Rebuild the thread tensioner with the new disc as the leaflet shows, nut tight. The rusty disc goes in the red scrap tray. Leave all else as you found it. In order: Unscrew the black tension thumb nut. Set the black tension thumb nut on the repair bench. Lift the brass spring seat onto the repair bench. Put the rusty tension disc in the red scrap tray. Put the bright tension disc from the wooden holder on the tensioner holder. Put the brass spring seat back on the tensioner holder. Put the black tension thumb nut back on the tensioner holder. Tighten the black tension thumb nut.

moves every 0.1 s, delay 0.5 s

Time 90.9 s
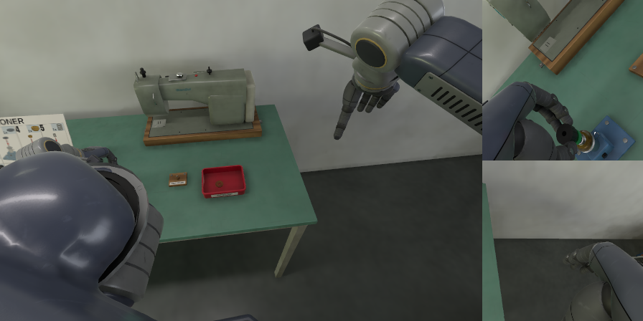C549 R555575347500600500556500583096t515488623i521606624m504606625r487607622l472604602e595539269 L386651367500600499480499402018t516469624i524436625m506437625r490457556l478458551e399595266

L500499499500519500500t500501500i500499500m500499500
L500499498500495500500t500502500i500498500m500498500e504509498
L500499497499472501500t500502500i500497500m500497500e502526467
L500500497499457501500t500503500i500496500m500496500
L500499497500450501500t500503500m500497500
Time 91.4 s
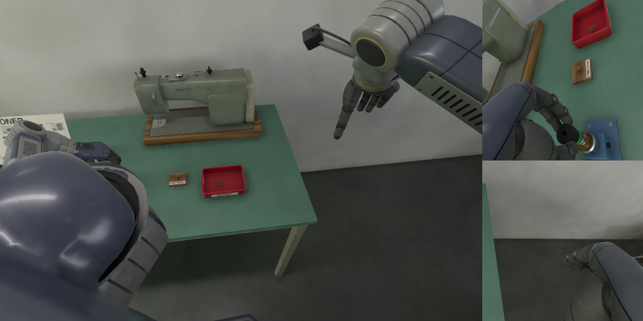C549 R555575347500600500556500583096t515488623i521606624m504606625r487607622l472604602e595538269 L386651367500600500413500451018t516469624i524436625m506437625r490457556l478458551e400592290

L501499498501447500500m500498500
L502499499501448500500m500498500r500501502l500501501e520528467
L502498500500450500500t499501500r500502503l501502502
L502498500501450500500t499501500r500503504l501502503e522522489
L501499500501450500500t499501500r500501506l501501506
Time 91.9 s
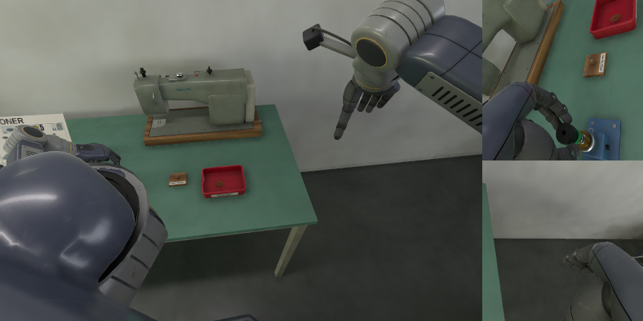C549 R555575347500600500556500583096t515488623i521606624m504606625r487607622l472604602e595538269 L386652366499600499437499422026t516473624i524432625m506433625r490457556l478458551e403599285

L501499499500450500500t499501500l500501505e522518510
L501500499499449500500i500499500r500500504
L501500499499447500500l500500502
L500500499499446501500r500500502
L500500499499445501500l501500501
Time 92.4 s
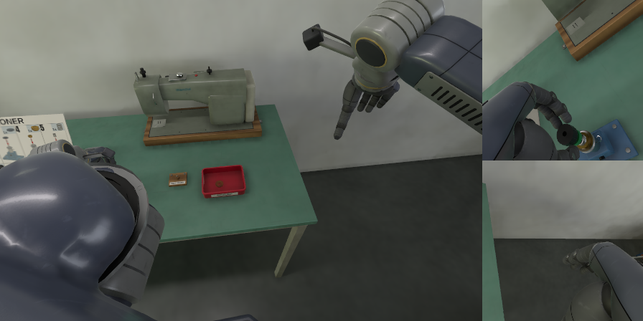C549 R555575347500600500556500583096t515488623i521606624m504606625r487607622l472604602e595538269 L386651367500600500528500404029t516475624i524431625m506430625r490460560l479460554e414614268

L500500499499445500500t500499500i500501500m500501500r500500501e493482548
L501500499499445500500t500491500i500510500m500510500l500500501e488472551
L500498499499445500500t500498500i500501500m500501500
L500497498499458500500i500501500m500501500
L502498498499477500500i500505500m500500499
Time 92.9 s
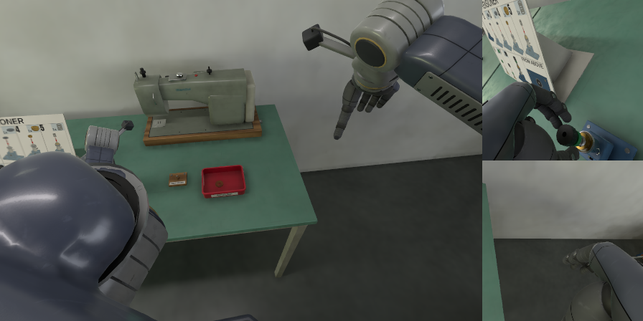C549 R555575347500600500556500583096t515488623i521606624m504606625r487607622l472604602e595538269 L386651367500600501595500470031t515476624i524430625m506430625r490460565l478461559e421619279

L501498498499506500500i500505500m500501500
L500499498499536500500i500506500m500499500e495514470
L500499497500551500500t501496500i499502499m500502500
L501499497500555499500t501489497i499504498m500505498r500500498l501500498
L501499498500556500500t501483495i498507497m500508497r500500497
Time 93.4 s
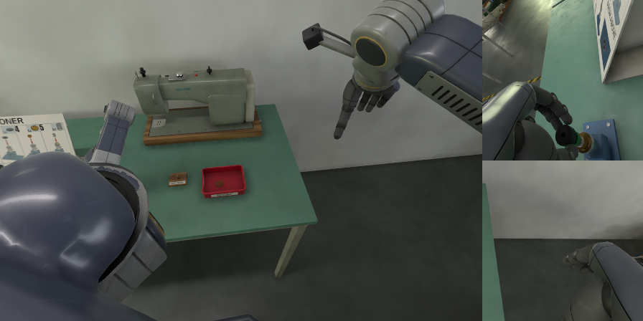C549 R555575347500600500556500583096t515488623i521606624m504606625r487607622l472604602e595538268 L386651367500600501583500556025t515473624i524433625m506433625r490460566l478461560e419608303

L501500498500555500500i499508497l501500497
L501499498500554500500i499510497m500506498r500500497e495501460
L500499498501554499500r500500497l501500497
L500499498501552499500t499487496r500500497
L500499498500548500500r500500497l500500498
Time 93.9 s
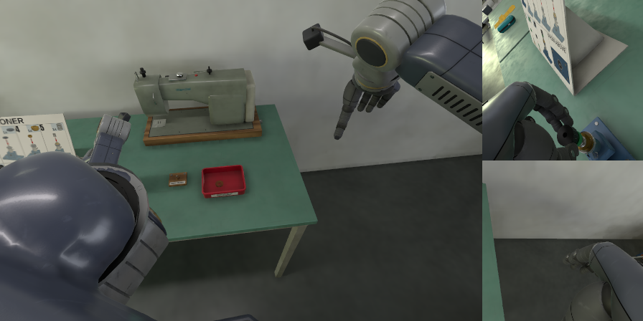C549 R555575347500600500556500583096t515488623i521606624m504606625r487607622l472604602e595538269 L386651367500600500599500485019t516471624i524437625m506436624r490460565l479461559e416613287

L500500498500546499500r500500497l500500498e482480497
L499500498500545499500
L499499498500545499500r500499498l500499498
L499499498500546499500
L499500498500548499500e490481538
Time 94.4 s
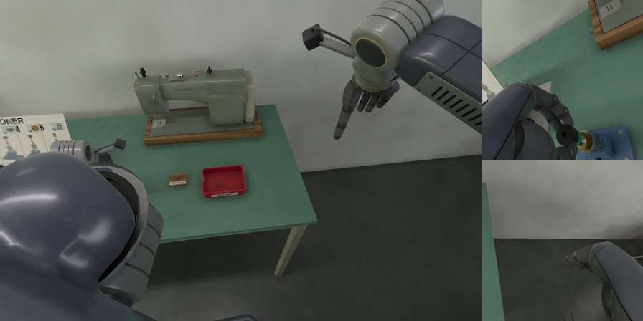C549 R555575347500600500556500583096t515488623i521606624m504606625r487607622l472604602e595538269 L387652367500600499541500409018t515470623i524437625m507437624r490460560l480461555e412612267

L499499498500549499500t501486496r499499499l500499499
L499499499500548499500
L498499499500542499500e504477557
L499498499500525499500r500498499l500499499
hold
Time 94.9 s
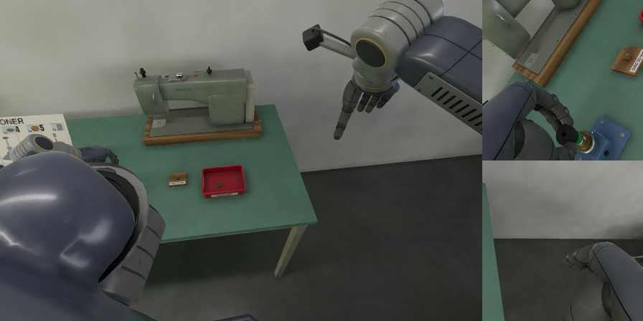C549 R555575347500600500556500583096t515488623i521606624m504606625r487607622l472604602e595539269 L386652367499600499457499410018t515470623i524438625m507436624r491459557l479460552e402601272

hold
hold
L500498499500502500500t500491498i498507498m499505498e504501508
L500499499500501500500t500497500i500502500m500502500e505504506
L500500498499484501500t500501500i500499500m500499500e501515483
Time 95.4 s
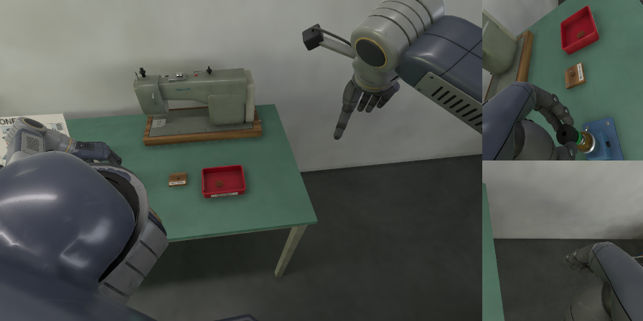C549 R555575347500600500556500583096t515488623i521606624m504606625r487607622l472604602e595538268 L386651367500600500410500457018t516470623i524437625m507437624r490458556l478458551e401590295

L500499498499465501500t500502500i500498500m501497500
L500499497500453500500t500503500i500497500m500496500
L500500498500448499500t500503500i500497500
L501499499501447500500e519531461
L502498500501449500500i500499499
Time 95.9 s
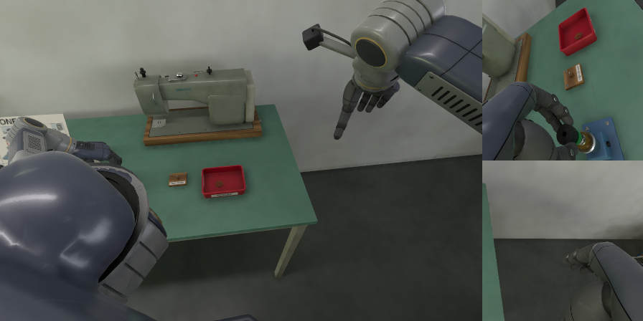C549 R555575347500600500556500583096t515488623i521606624m504606625r487607622l472604602e595538269 L386652367500600500410500456019t516471624i525437626m506436625r490457556l478458551e402591297

L502498500501450500500e522524482
L502498499501450500500t500501500i499498500m500499500r500501502l500501501
L501498499500450500500r500502506l501502505e522520504
L500499499500449500500t500502500r500502504l500502504
L501500499500448500500m500499500r500503504l501502506
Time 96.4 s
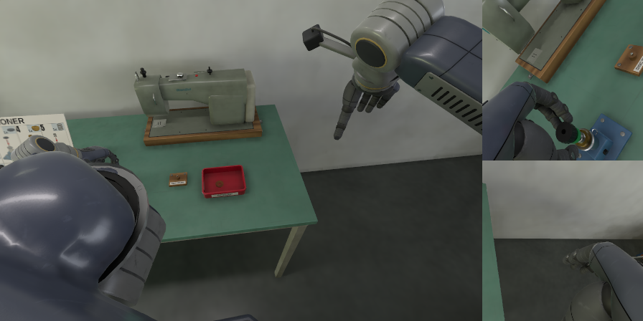C549 R555575347500600500556500583096t515488623i521606624m504606625r487607622l472604602e595539269 L386652367499600499480499402027t515474624i525432626m507432625r490457556l478458551e407607273

L500500499499447500500r500502504
L500500500499446500500l501500504
L500500499499445500500l500500502
L501500499498445500500t500496501i500505500m500504501r500499502e491477550
L500499499498444500500t500489501i500511500m500511501r500499502e491470553
